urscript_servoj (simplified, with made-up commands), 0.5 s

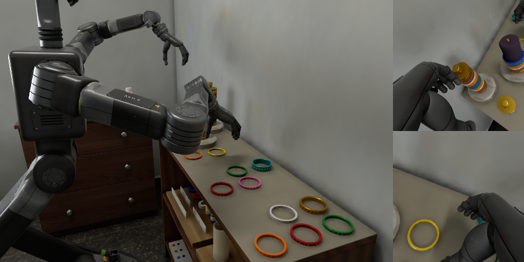R joints 74 31 -75 102 -137 77 -98, 544 -62 101, 1 24 -97, 99 -15 -3, 89, tips 15 -5 124, 21 99 125, 3 99 125, -13 99 122, -28 99 105. L joints 145 65 -124 96 113 -65 -4, 485 332 332, 0 0 -100, -86 51 0, 67, tips 15 -6 124, 21 -88 125, 4 -88 125, -13 -88 121, -27 -90 108. Torso joints 270. Base. Camera 119 -982 475, 32 89 -34, 94 -34 -1
right: servoj([1.2882, 0.5498, -1.3096, 1.7781, -2.3953, 1.3515, -1.7111])
right: rq_move(19)
right: set_thumb([0.015, -0.005, 0.124])
right: set_index([0.021, 0.099, 0.125])
right: set_middle([0.003, 0.099, 0.125])
right: set_ring([-0.013, 0.099, 0.122])
right: set_little([-0.028, 0.099, 0.105])
left: servoj([2.5282, 1.1408, -2.1663, 1.6831, 1.9792, -1.1285, -0.0639])
left: rq_move(77)
left: set_thumb([0.015, -0.006, 0.124])
left: set_index([0.021, -0.088, 0.125])
left: set_middle([0.004, -0.088, 0.125])
left: set_ring([-0.013, -0.088, 0.121])
left: set_little([-0.027, -0.090, 0.108])
set_torso([0.270])
set_base([0.000, 0.000, 0.0000])

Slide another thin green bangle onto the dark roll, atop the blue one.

right: servoj([1.2648, 0.6535, -1.3932, 1.7389, -2.4923, 1.4707, -1.6504])
left: rq_move(76)
left: set_index([0.022, -0.088, 0.125])
set_base([0.000, 0.000, -0.0001])
